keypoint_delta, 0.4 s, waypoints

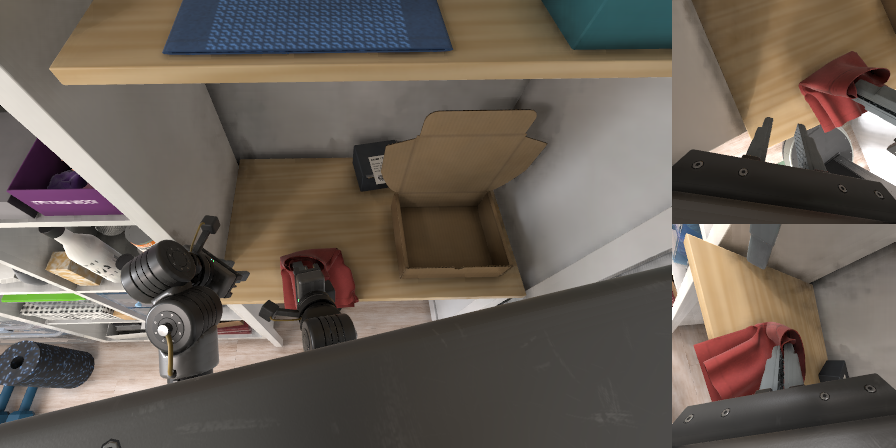R -79 645 247, -33 55 77, -1 -82 57, 4. L -208 632 239, 24 91 35, 83 0 -56, 32. Base. Head -13 60. Camera 740, 0 87 49, 100 0 0

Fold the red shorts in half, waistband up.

R499519478503488509503494503 L502500500498500500498500499 B500500500 E504500
